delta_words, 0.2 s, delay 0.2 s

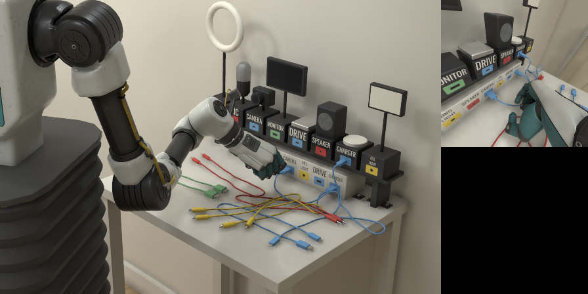R 117 759 1554, 19 89 42, 91 0 -42, 11, tips 17 28 107, 17 66 108, 7 44 74, -10 40 65, -21 39 59. Base. Camera 809, 0 41 91, 100 -1 0

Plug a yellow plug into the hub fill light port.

R left 10 up 6 near 10 ccw 16 open 1t500499500i500500500m500500500r500500500l500500500 B500500500
